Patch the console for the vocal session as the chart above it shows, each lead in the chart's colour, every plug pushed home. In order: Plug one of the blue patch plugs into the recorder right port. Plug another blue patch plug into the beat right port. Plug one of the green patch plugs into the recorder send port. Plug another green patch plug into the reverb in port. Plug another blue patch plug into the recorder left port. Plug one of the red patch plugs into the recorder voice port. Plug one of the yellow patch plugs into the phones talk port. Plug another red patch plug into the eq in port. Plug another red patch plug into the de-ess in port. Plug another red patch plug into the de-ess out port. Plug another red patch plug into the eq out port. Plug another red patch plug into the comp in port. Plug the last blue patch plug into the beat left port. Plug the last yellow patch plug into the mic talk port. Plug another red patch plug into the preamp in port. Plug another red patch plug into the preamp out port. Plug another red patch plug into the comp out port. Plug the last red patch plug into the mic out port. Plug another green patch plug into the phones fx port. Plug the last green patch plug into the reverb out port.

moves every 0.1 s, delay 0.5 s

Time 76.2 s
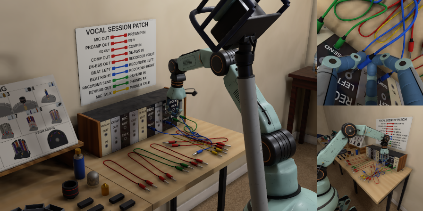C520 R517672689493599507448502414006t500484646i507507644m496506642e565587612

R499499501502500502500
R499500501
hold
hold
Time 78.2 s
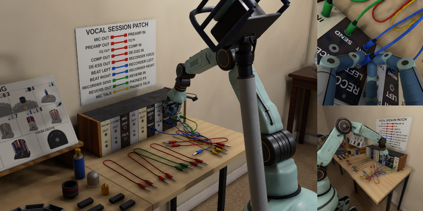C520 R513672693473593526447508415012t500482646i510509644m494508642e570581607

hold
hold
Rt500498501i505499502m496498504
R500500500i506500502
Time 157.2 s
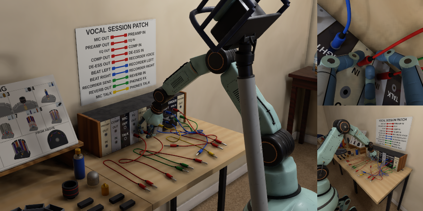C520 R482687664466588532449512415023t500481647i517510646m483510646e558582598

R539474485487481483500
R547484485492479490500
R551497486497478495500
R548513489499478498500
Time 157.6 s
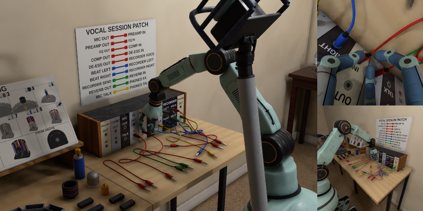C520 R487679661485598514456506410023t500481647i517510647m483510646e557584600

R541527492499478499500
R528535496499479500500
R515534499500482500500
R506527500500487499500
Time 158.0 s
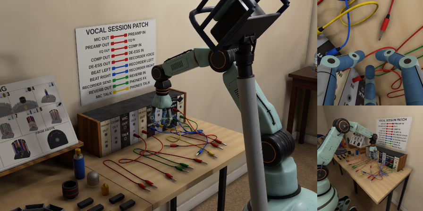C520 R507672654500600500486500401023t500481647i517510647m483510646e564578597

R501517500500493499500
R500508500
hold
hold
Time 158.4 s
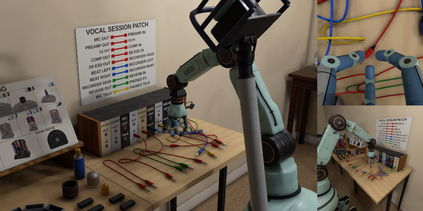C520 R519686652500600500516500401023t500481647i517510647m483510646e568577597

hold
R494504496500501500500
R489509492500502501500
R489511494
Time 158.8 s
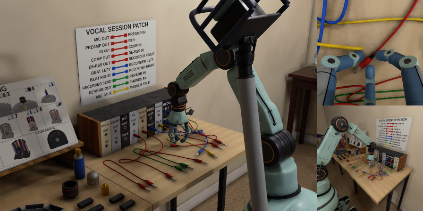C520 R520690652500600500523500403023t500481647i517510647m483510646e566578598

R494510497
R498509499
R499507500
hold
hold
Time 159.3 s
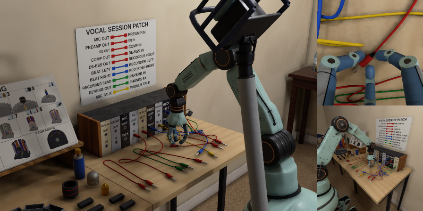C520 R517693650500600500521500402023t500481647i517510647m483510646e564579599

Rt500504500i496498500m504498500
hold
Rt500505500
Rt500501500i499499500m501500500
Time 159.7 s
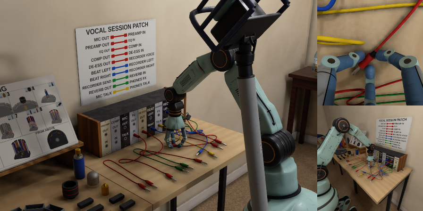C520 R516696650500600500521500402022t500481646i517510646m483510646e563580600

Rt500512494i486491492m514492492
Rt500522487i474484481m526484481
Rt500529480i467480471m532480472
Rt500529481i472480475m522482480
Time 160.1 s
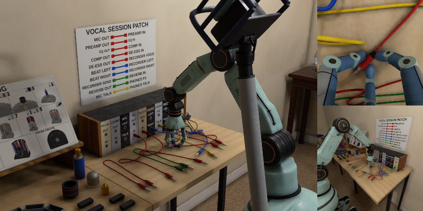C520 R515696650500600500521500402018t500483647i515509647m485509647e563580600

Ri475480476m519481481
Rt500523486i481482483m513483487
hold
R501500500m512482488
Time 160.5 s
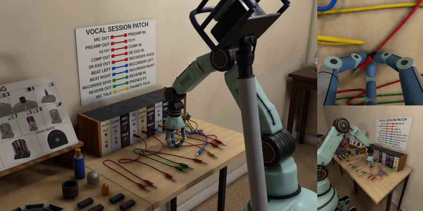C520 R515696650499600500521500402007t500485646i508508644m495507642e563580600

R501495500t500526483i479480480m515480484
R500487500500501500500i480480482m514481486
R501475499500506500500t500522487i486483487m508483491
R501464497500512500500m507483491
R500453495500517499500
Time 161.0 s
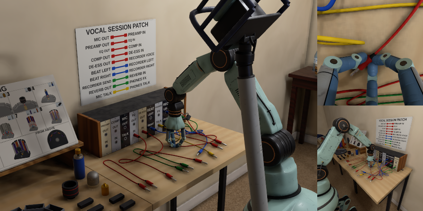C520 R516696650499600500521500402007t500486645i508508644m496508642e563580600

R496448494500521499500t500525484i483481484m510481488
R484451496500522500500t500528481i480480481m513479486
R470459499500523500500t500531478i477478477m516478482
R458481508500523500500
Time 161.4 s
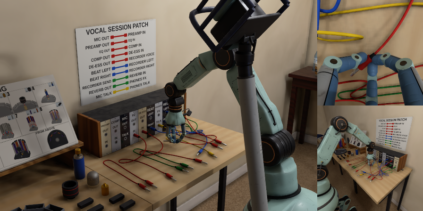C520 R516686649499600500512500401007t500485645i508507644m495507643e567576596

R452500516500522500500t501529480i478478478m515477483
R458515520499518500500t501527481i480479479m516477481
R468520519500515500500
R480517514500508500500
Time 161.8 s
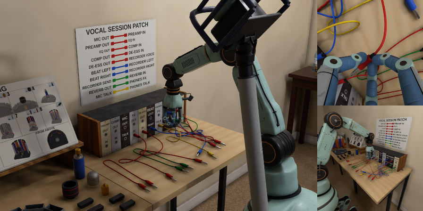C520 R510665647500600501479500402006t500486645i508507644m495507643e569573591

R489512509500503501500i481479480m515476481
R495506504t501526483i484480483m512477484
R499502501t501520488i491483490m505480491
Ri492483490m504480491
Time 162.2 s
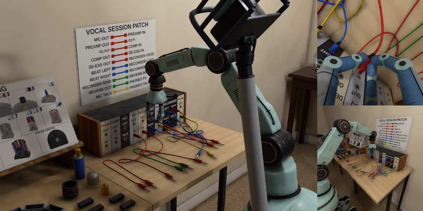C520 R492669655501600500452500412005t500486645i506506643m494507643e556585600

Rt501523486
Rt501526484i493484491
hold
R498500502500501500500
